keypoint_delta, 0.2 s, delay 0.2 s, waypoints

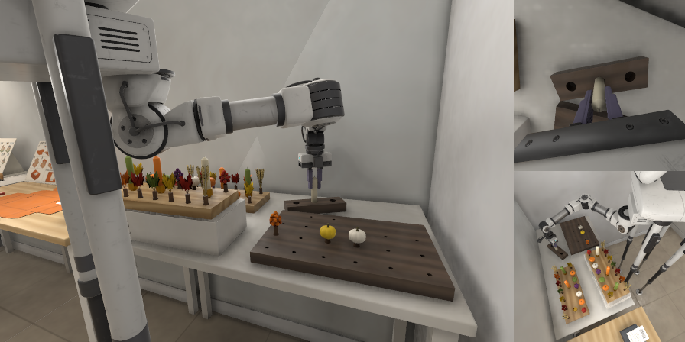R 201 282 918, -1 100 0, 99 1 12, 21. Base. Camera 382, -1 23 97, 100 5 0

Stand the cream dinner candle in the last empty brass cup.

R500474499506500503494500501 B499500500
